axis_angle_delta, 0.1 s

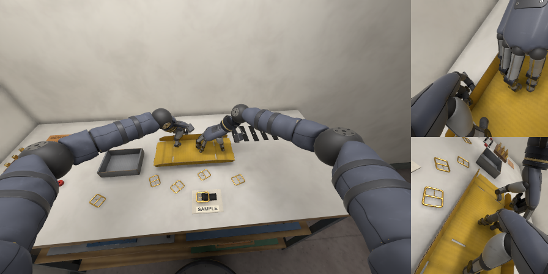R 598 -29 14, 2 0 -100, 0 100 0, 92, tips 14 -4 125, 22 97 127, 4 108 124, -13 102 122, -28 101 104. L 641 107 23, -6 2 -100, -93 35 7, 35, tips 16 -13 109, 15 -83 111, 7 -43 75, -10 -40 66, -22 -39 60. Base. Head 0 46. Camera 123 -1 581, 70 0 -72, 0 -100 0

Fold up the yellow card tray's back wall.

right position: 0.0 -0.7 -2.9; rotation: -0.90 0.42 -0.11 2.1; gripper: 7.7; thumb: 0.2 2.1 0.2; index: -0.2 -0.7 0.1; middle: -0.1 -0.9 0.2; ring: 0.0 0.0 0.0; little: 0.0 -0.1 0.0
left position: -1.4 1.7 -0.6; rotation: 0.07 1.00 0.07 0.4; gripper: 3.3; thumb: 0.0 0.0 0.0; index: 0.0 0.3 0.0; middle: 0.0 0.0 0.0; ring: 0.0 0.0 0.0; little: 0.0 0.0 0.0
base: 0.0 0.0 0.0
